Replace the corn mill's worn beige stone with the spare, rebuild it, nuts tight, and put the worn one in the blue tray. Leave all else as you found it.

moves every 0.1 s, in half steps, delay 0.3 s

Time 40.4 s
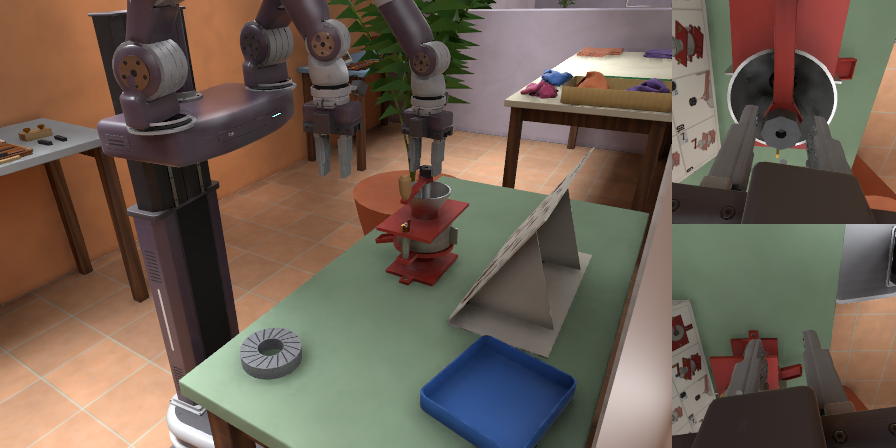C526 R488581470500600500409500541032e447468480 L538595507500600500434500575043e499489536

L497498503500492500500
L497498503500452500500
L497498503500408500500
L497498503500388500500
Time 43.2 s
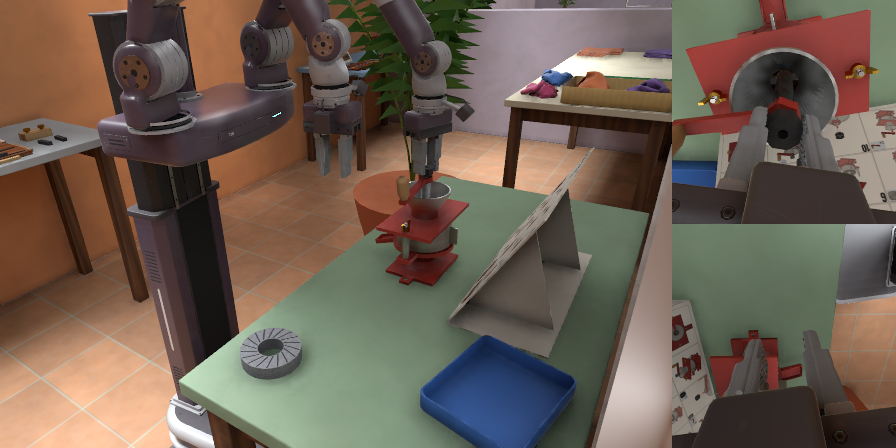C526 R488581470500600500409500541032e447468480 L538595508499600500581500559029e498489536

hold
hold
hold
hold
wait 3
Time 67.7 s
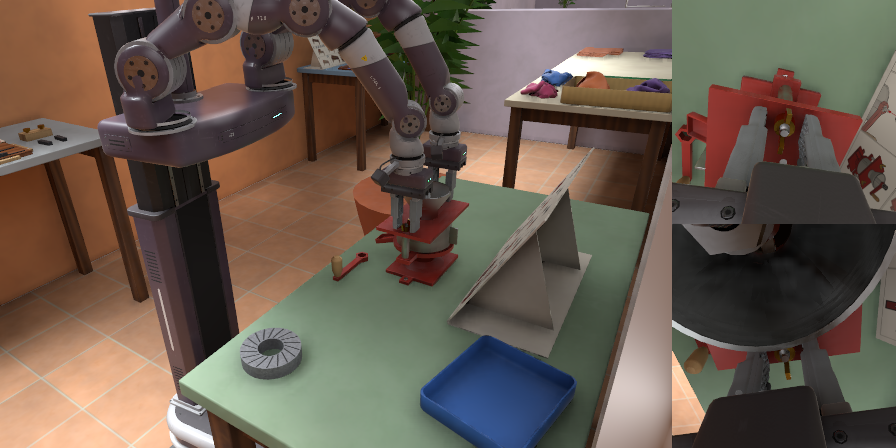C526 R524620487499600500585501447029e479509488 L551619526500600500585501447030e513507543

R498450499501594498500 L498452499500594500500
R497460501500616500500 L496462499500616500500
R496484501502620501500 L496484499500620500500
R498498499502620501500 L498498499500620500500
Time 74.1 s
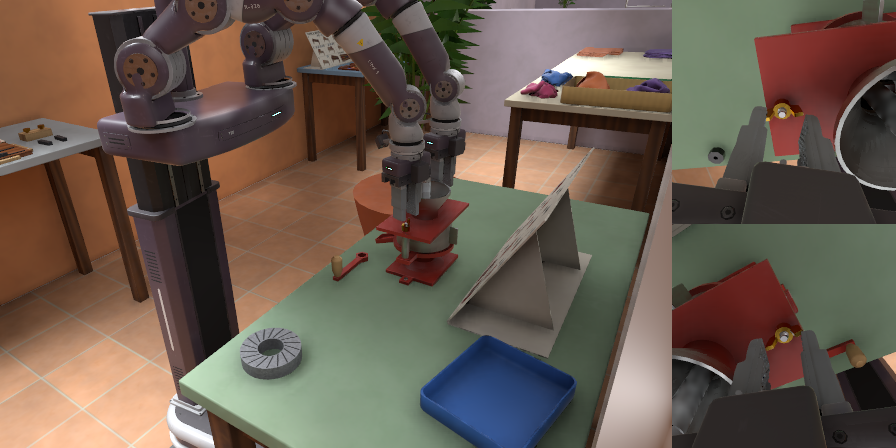C526 R524613487500600500411500454029e477504488 L551612526500600500410500457030e511501544

L498498499501526498500
hold
R498498499501500498500
hold
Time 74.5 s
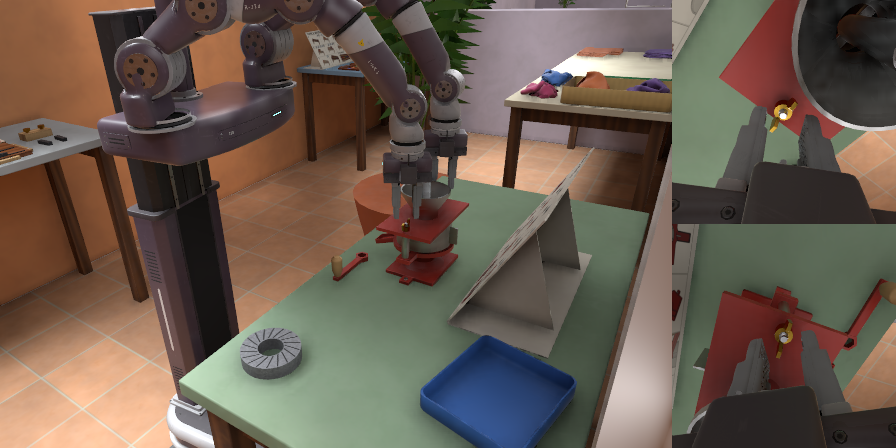C526 R524613487500600500400500506029e477504488 L551612526500600500400500510030e511501544

hold
R496522501500548500500 L497522501500548500500
R496544501500590500500 L497544501500590500500
R498538499500572500500 L497536501500570500500
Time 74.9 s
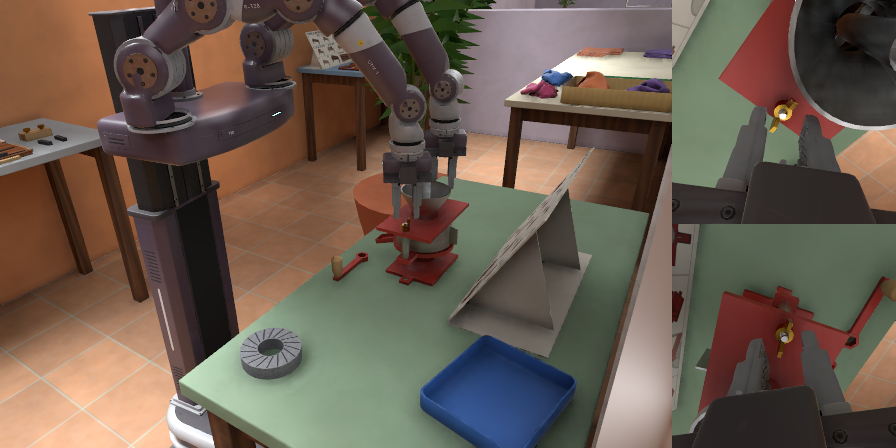C526 R524613487500600500401500510029e477504488 L551613526500600500401500513030e511501544

R500514500500532500471 L498514499500526500471
R498502499
hold
hold
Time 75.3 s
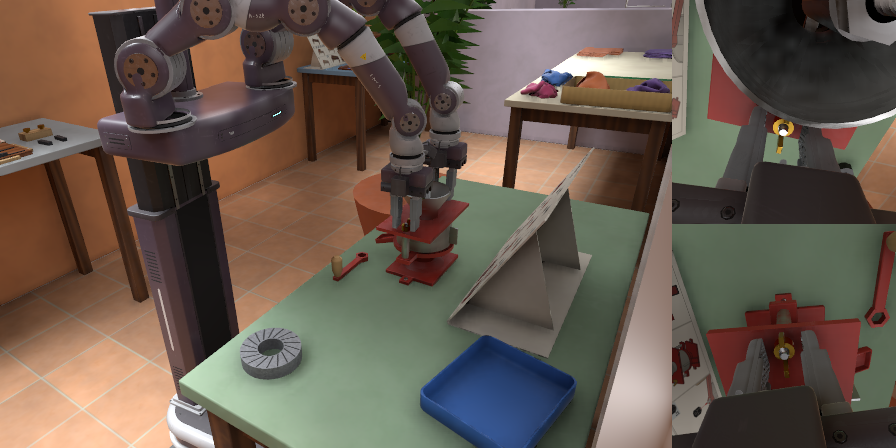C526 R524620487499600500414500551017e478509488 L551619526499600500414499552016e513506543

R498498499501492498500 L496498499501492498500
R498498499501450498500 L496498499501450498500
R498498499501406498500 L496498499500406500500
R498498499499384497500 L496498501500384500500
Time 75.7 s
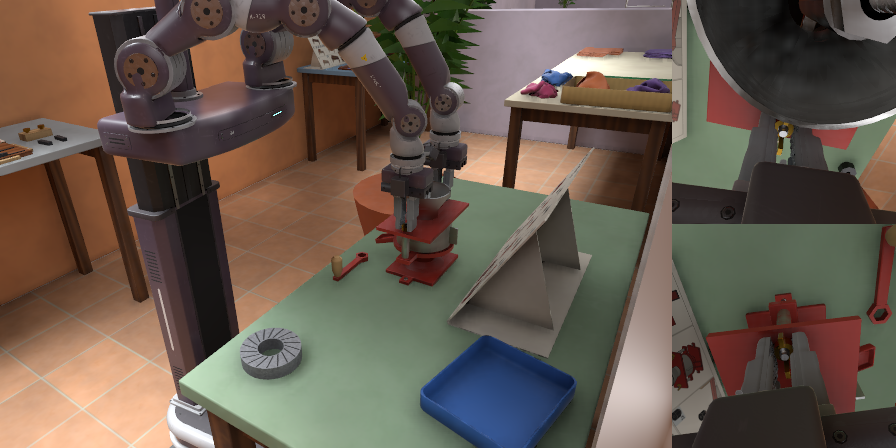C526 R524620487499600500413499550015e478509488 L551619526500600500413500550016e513506543

R498498499499380497500 L496498501500380500500
R498498499499380497500 L496498501500380500500
R496498499501382498500 L496498501500380500500
R496498499500380500500 L496498501500378500500
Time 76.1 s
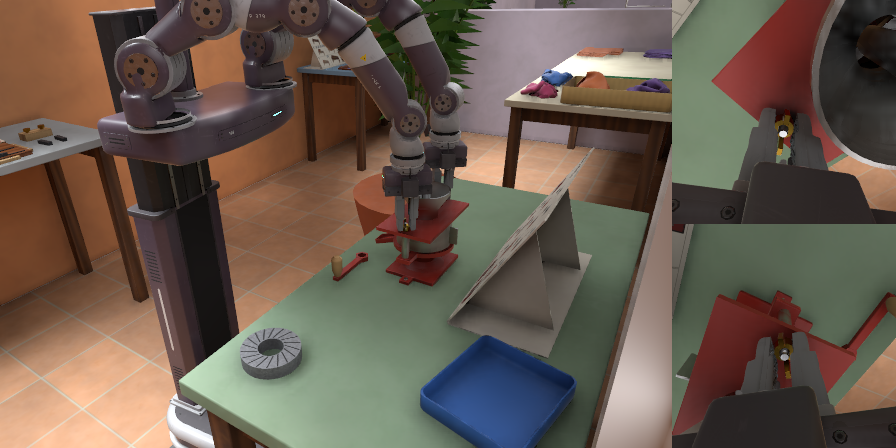C526 R524620487499600500404500473015e478509488 L551619526500600500403500475016e513506543

R496498499500382500500 L496498501500380500500
R496498499500380500500 L496498501500380500500
R496498499498380499500 L496498499500380500500
R496498499499380497500 L494498498500380500500
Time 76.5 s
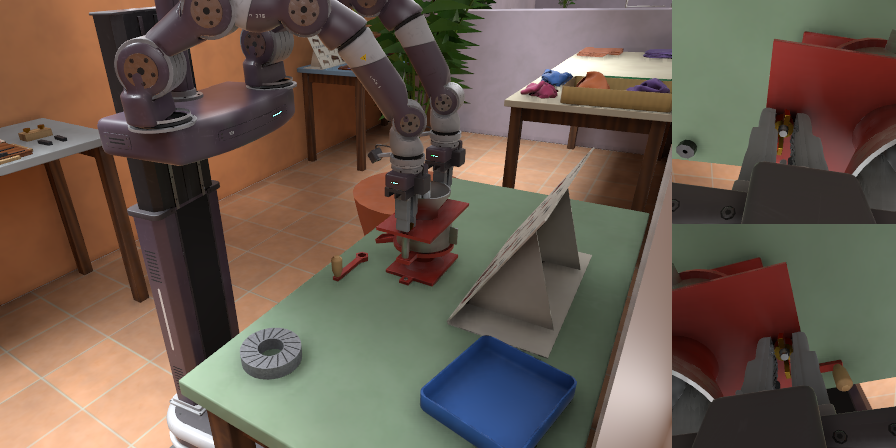C526 R524620487500600500470500404015e478509488 L551619526500600500470500405016e513506543

R496498499500382500500 L494498498500382500500
R496498499498382499500 L494498498500382500500
R496498499498388499500 L494498498500388500500
R496498499498424499500 L494498498500424500500
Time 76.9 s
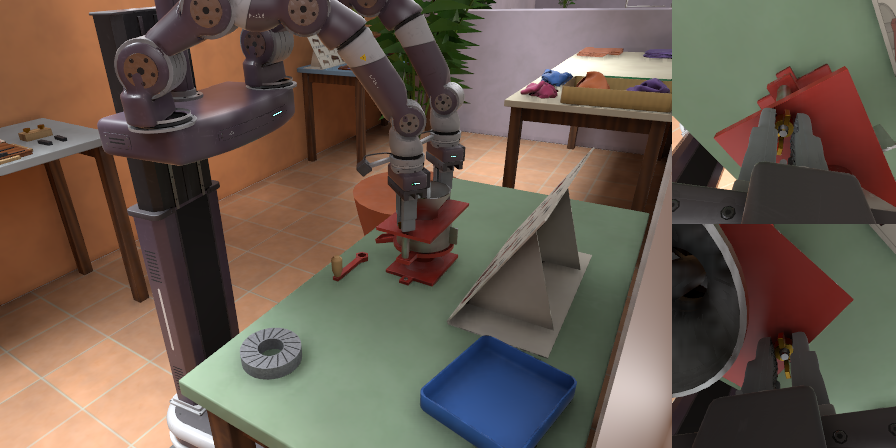C526 R524620487500600500546500411015e478509488 L551619526500600500546500411016e513506543

R496498499498462499514 L496498499500462500514
R496498499498486499500 L496498499500486500500
hold
hold
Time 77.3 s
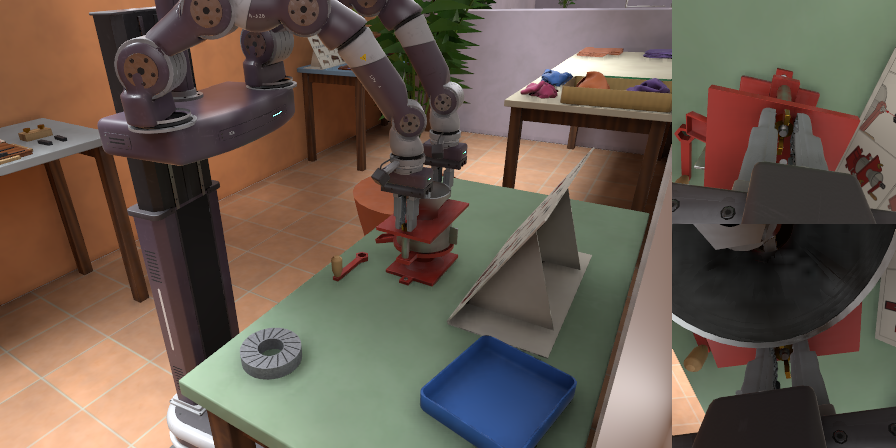C526 R524620487500600500588501452025e478509488 L551619526500600500587500451022e513506543

R500494500500508500500 L498494499500508500500
R499472502500550500500 L498472499500550500500
R497450501501594498500 L498450499500594500500
R496460501501614498500 L496460501501616498500
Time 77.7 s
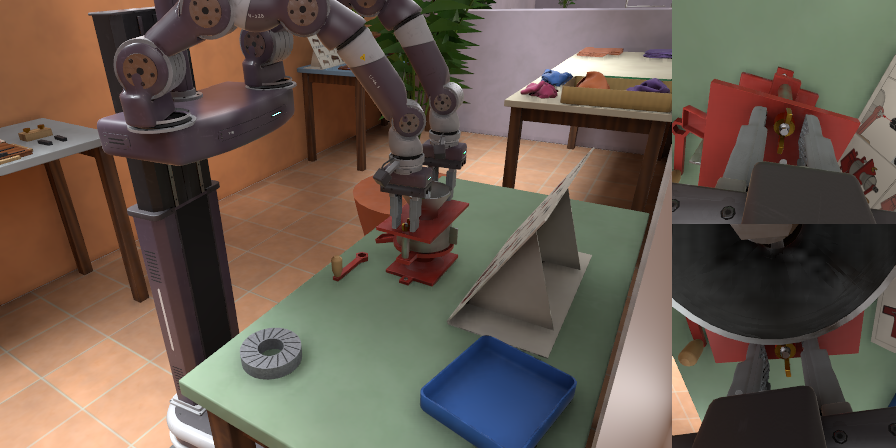C526 R524619487500600500587500451029e478509488 L551619526500600500587500451030e513506543

R496484499502620501500 L496484501500620500500
R498498499502622501500 L498498499500620500500
R501502498502620501500 L501500498500620500500
R498500499502620501500 L498498499502620501500
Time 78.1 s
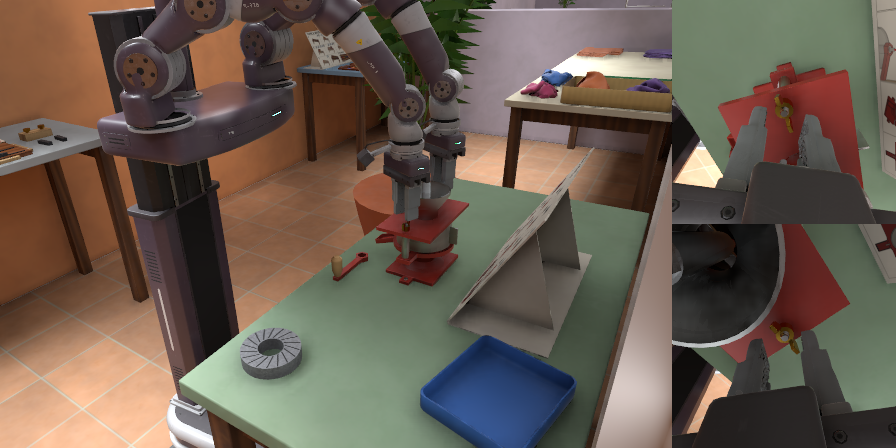C526 R524612487500600500516500401029e476504488 L551612526500600500516500401030e511501544

R496498501500620500500 L497496501502620501500
R496496501500618500500 L496498501500620500500
R498498499501620498500 L497498501500620500500
R500498500501620498500 L498498499501618498500
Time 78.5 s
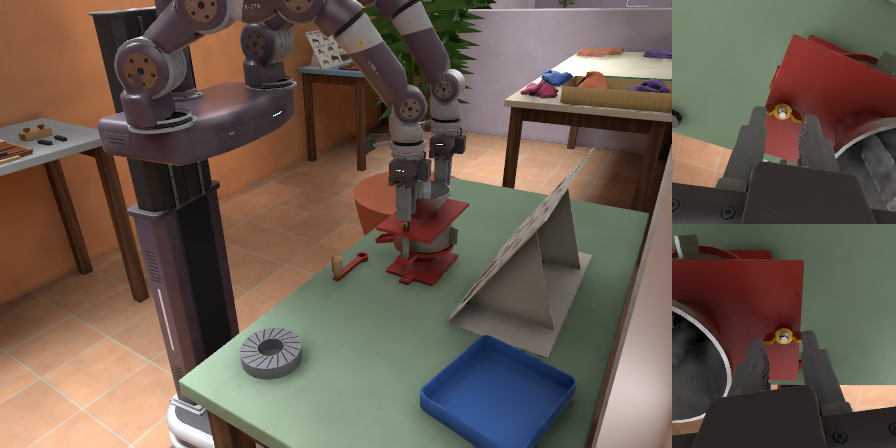C526 R524613487500600500433500426029e477504488 L551612526499600500432500427030e511501544

R498498499502612501500 L498498499501612498500
R498498499502568501500 L498498499500570500500
R498498499500524500500
L497498501
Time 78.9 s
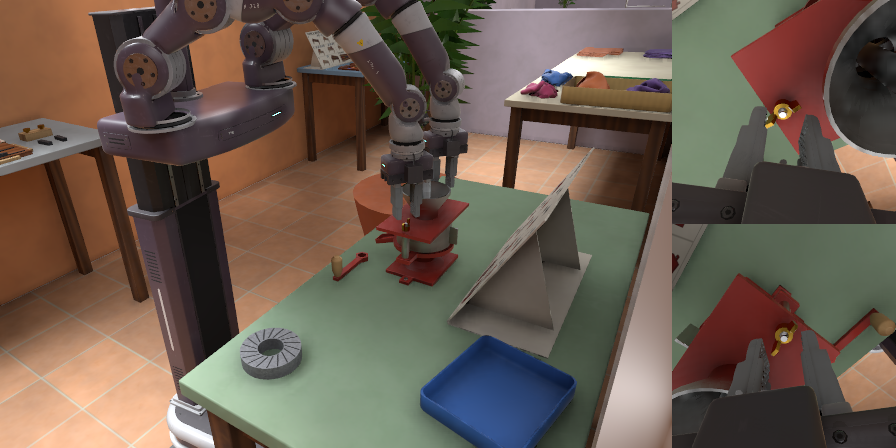C526 R524613487500600500400500493029e477504488 L551612526500600500400500494030e511501544

hold
hold
hold
R498522499501550498500 L498522499500550500500
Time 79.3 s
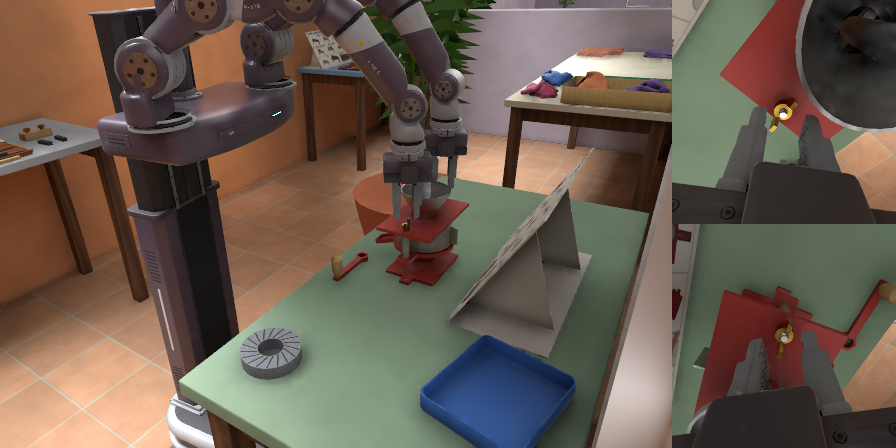C526 R524613487499600500400499504029e477504488 L551612526500600500400500504030e511501544

R497544501501592498500 L498544499500592500500
R496536499500570500500 L498536499500570500500
R498516499500530500471 L498514499501530498471
hold
hold
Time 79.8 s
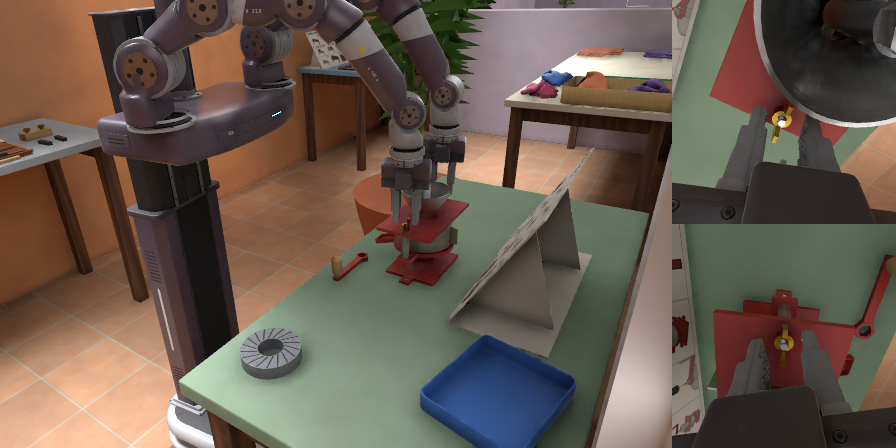C526 R524619487500600500410500543029e478509488 L551618526499600500410499543030e513506543

hold
R497500501501492498500 L496498499498492499500
R497498501501450498500 L496498499498450499500
R497498501499406497500 L496498499498404499500
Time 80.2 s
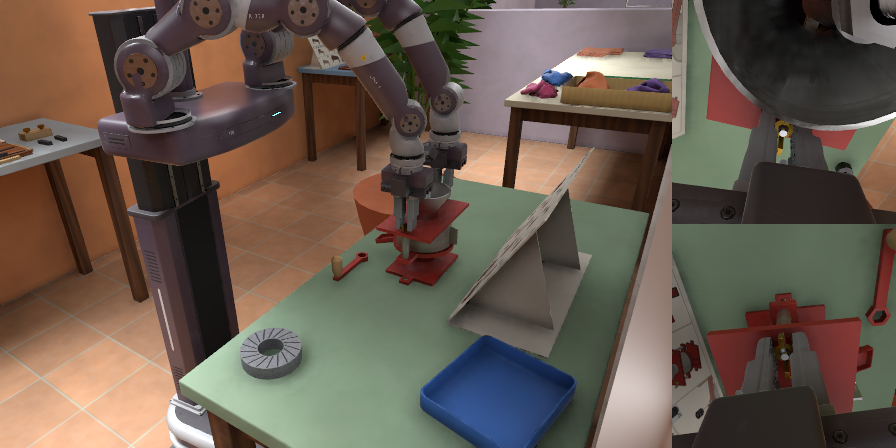C526 R524620487499600500413500549015e478509488 L551619526500600501413500550016e512506543

R497498501499384497500 L496498499498384499500
R497498501501380498500 L496498499498380499500
R497498501500380500500 L496498499498378499500
R496498501500380500500 L496498499500378500500
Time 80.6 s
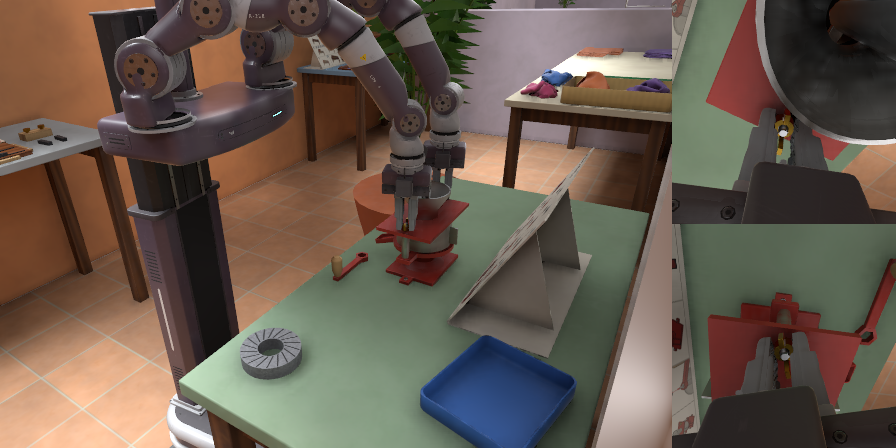C526 R524620487500600500400500505015e478509488 L551619526500600500400500506016e513506543

R496498501500380500500 L496498499500380500500
R496498501500382500500 L496498499500380500500
R496498501500382500500 L496498499500380500500
R496498501500380500500 L496498499500378500500
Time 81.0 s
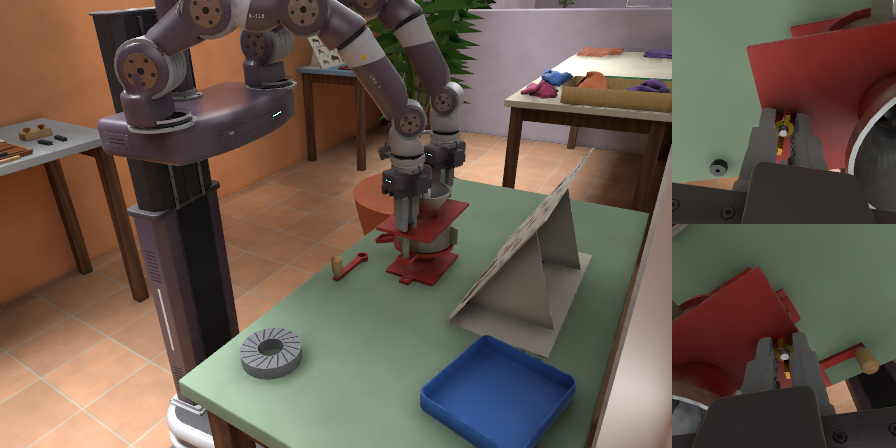C526 R524620487500600500434500425015e478509488 L551619526500600500433500426016e513506543

R496498501500378500500 L496498499500378500500
R496498501500380500500 L496498499500380500500
R496498501498382499500 L496498499500380500500
R496498501498386499500 L496498499500384500500
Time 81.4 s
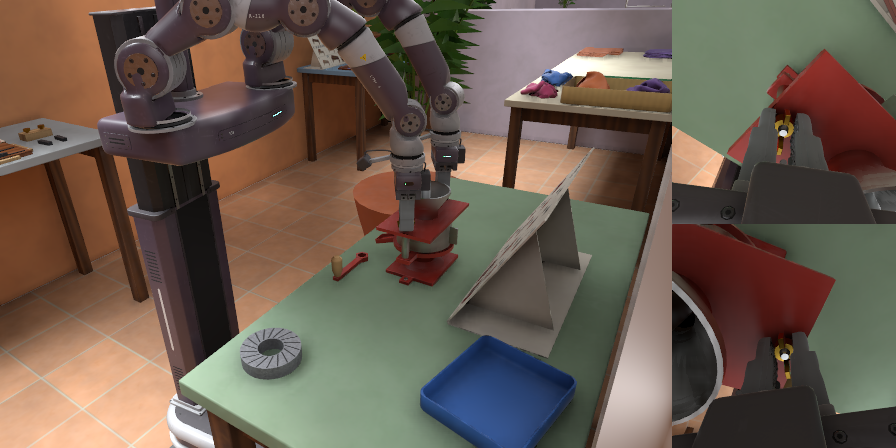C526 R524620487499600500528500404015e478509488 L551619526500600500528500404016e513506543

R496498499500420500500 L496498499500420500500
R496498499500460500514 L496498499500460500514
R496498499501486498500 L496498499500486500500
hold
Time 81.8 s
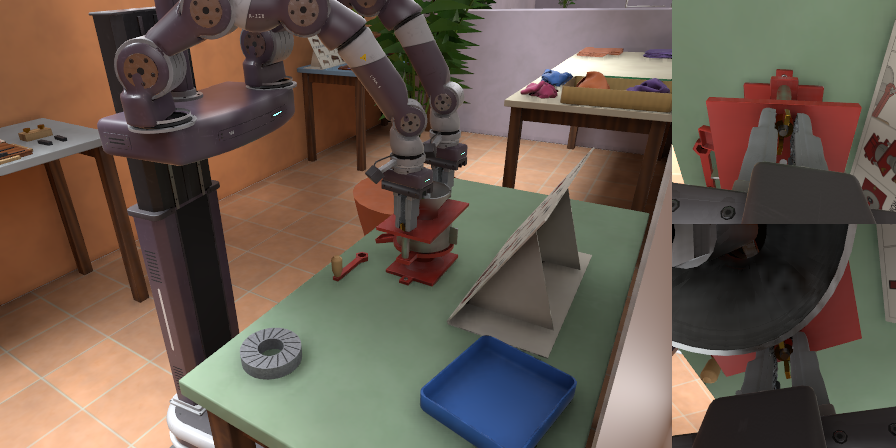C526 R524619487499600500584501446015e478509488 L551619526500600500584500446016e512506543

hold
R498494499498508499500 L498494499500508500500
R497472501500550500500 L498472499500550500500
R497452501500594500500 L498450499500594500500
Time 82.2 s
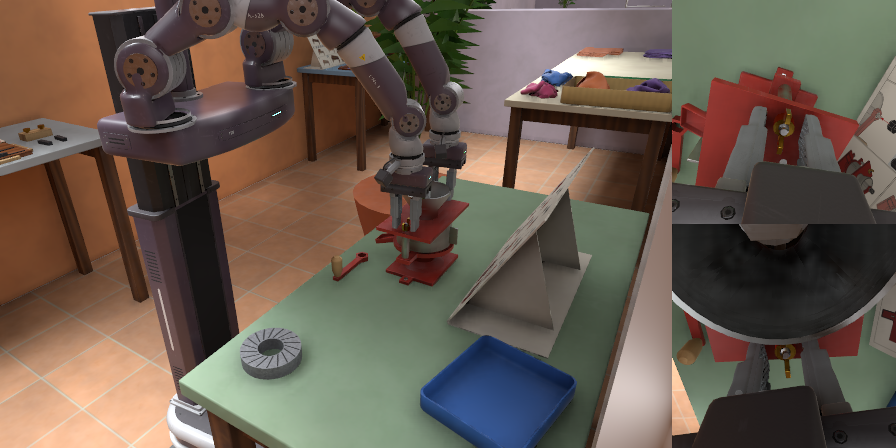C526 R524619487500600501590500455029e478509488 L551619526500600500589500455030e512506543

R497462501500616500500 L496460501500616500500
R496484501502620501500 L496484501500618500500
R498496499502620501500 L498498499500620500500
R501500498502620501500 L501498498500620500500
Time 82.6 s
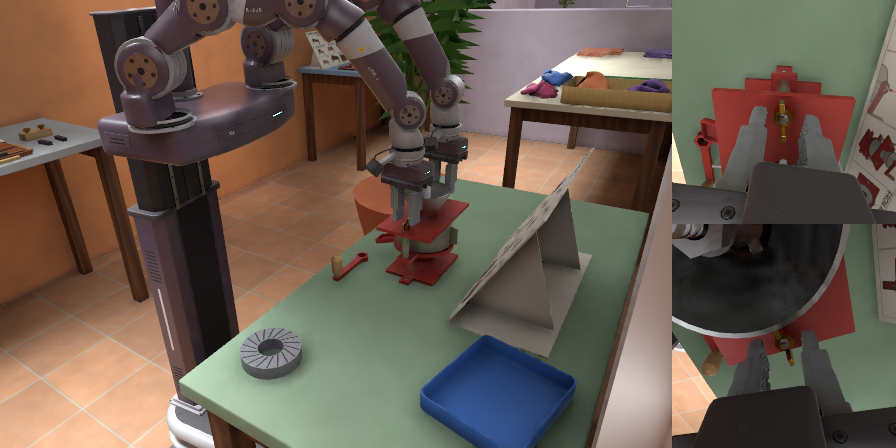C526 R524613487500600500550500414029e476504489 L551612526500600500550500413030e511501544

R498500499502622501500 L500498500500622500500
R496498499500620500500 L497498501501618498500
R496498501500620500500 L496498501501620498500
R497498501501618498500 L496498499500618500500
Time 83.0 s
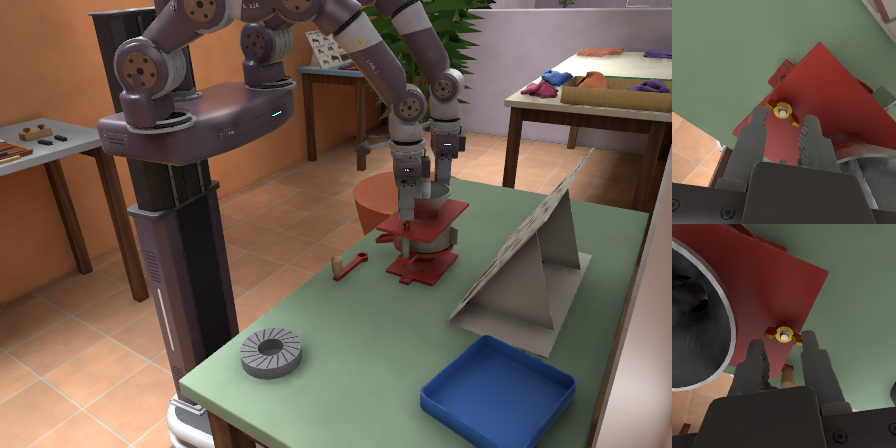C526 R524613487500600500474500403029e476504488 L551612526500600500474500403030e511501544

R498498499501620498500 L498498499500620500500
R498498499502610501500 L498498499501612498500
R498498499502570501500 L497498501501570498500
R498498499500526500500 L497498501502524501500
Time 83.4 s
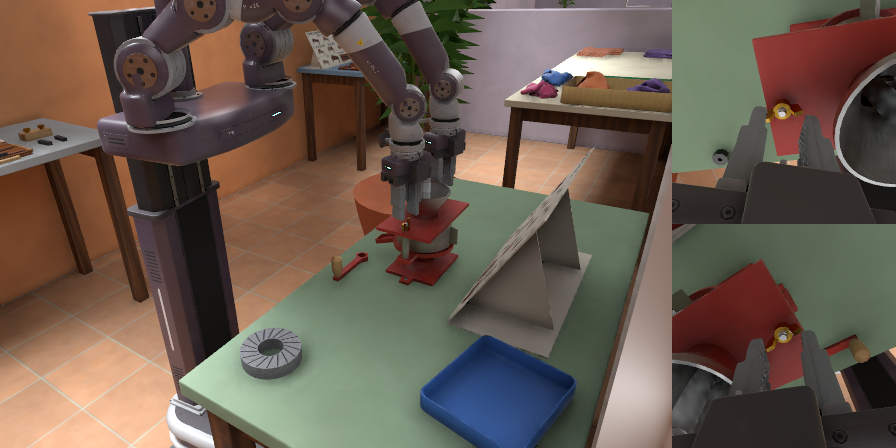C526 R524613487500600500408500460029e476504488 L551612526500600500408500460030e511501544

L498496499500504500500
hold
hold
R498522499501548498500 L497524501500548500500
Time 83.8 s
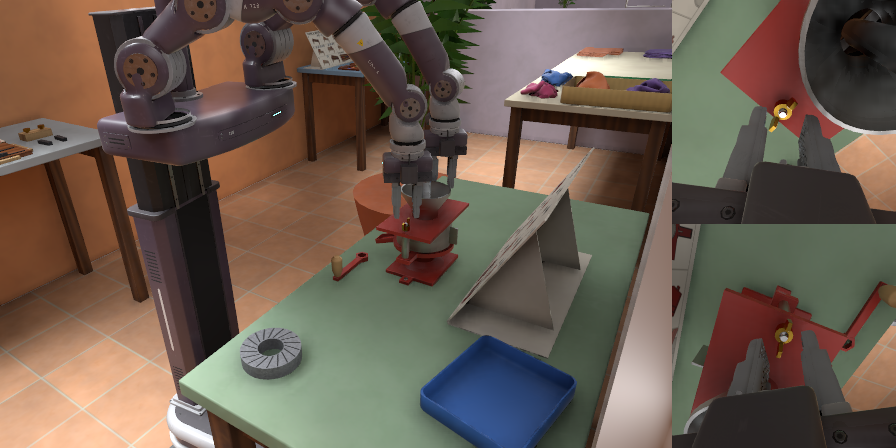C526 R524613487500600500400500502029e476504488 L551612526500600500400500502030e511501544

R498544499501590498500 L497544501502590501500
R498538499500570500500 L497536501502572501500
R498514499500526500471 L498514499501530498471
R496502501 L496502501499508497500
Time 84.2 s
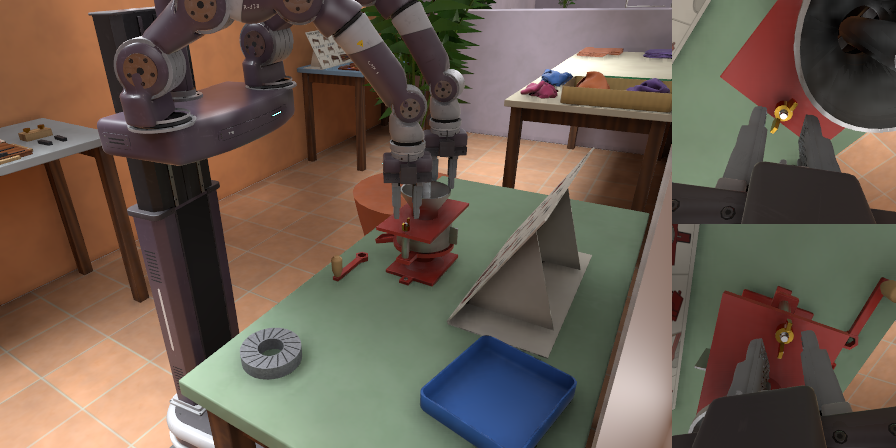C526 R524616487500600500403500525029e478508488 L551615526500600500403500526030e512505544

hold
hold
R497498501499492497500 L496498499500492500500
R497498501499450497500 L496498499500450500500
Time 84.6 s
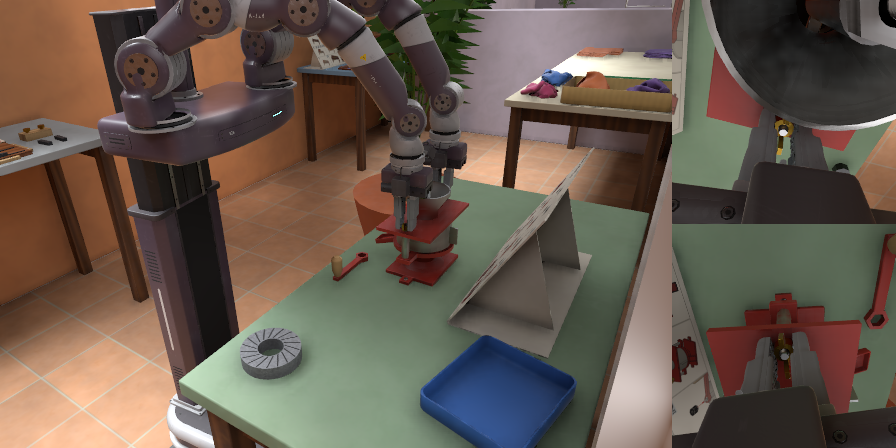C526 R524620487500600500411500545015e478509488 L551619526500600500412500547016e512506543

R497498501500406500500 L496498499500406500500
R497498501500384500500 L496498499500382500500
R497498501500380500500 L496498499500380500500
R497498501500378500500 L496498499500378500500
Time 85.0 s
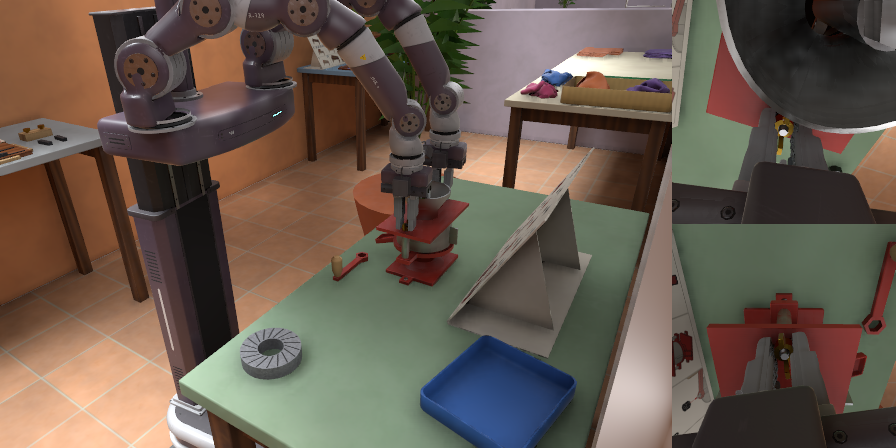C526 R524620487500600500402500522015e478509488 L551619526500600500403500524016e512506543

R497498501500380500500 L496498499500380500500
R496498501500380500500 L496498499500380500500
R496498501501378498500 L496498499500378500500
R496498501498380499500 L496498499500378500500
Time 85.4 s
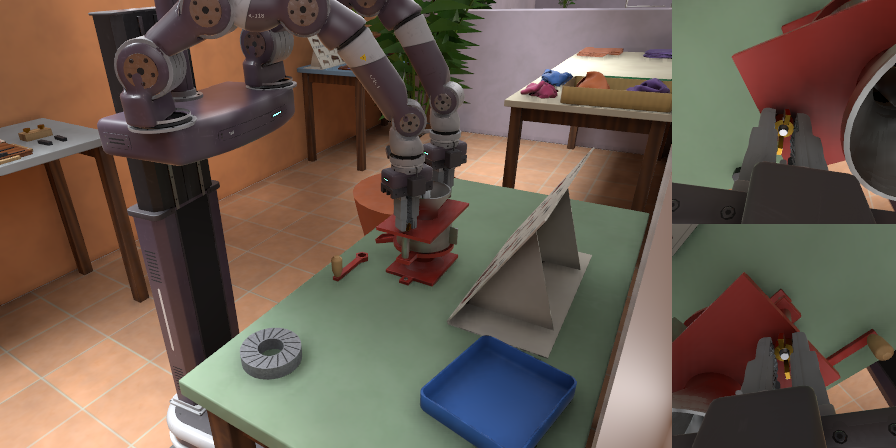C526 R524620487500600500421500438015e478509488 L551619526500600500420500440016e512506543

R496498501498380499500 L496498499500380500500
R496498501500378500500 L496498499500378500500
R496498501500380500500 L496498499500378500500
R496498501498380499500 L496498499500378500500
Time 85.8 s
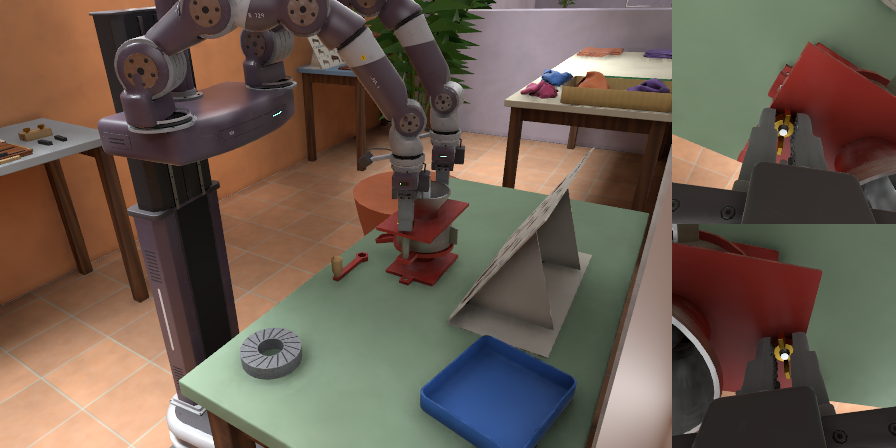C526 R524619487500600500498500400015e478509488 L551619526500600500496500400016e512506543

R496498501498386499500 L496498499500384500500
R496498501498420499500 L496498499500420500500
R496498501498458499514 L496498499500460500514
L496498499500484500500
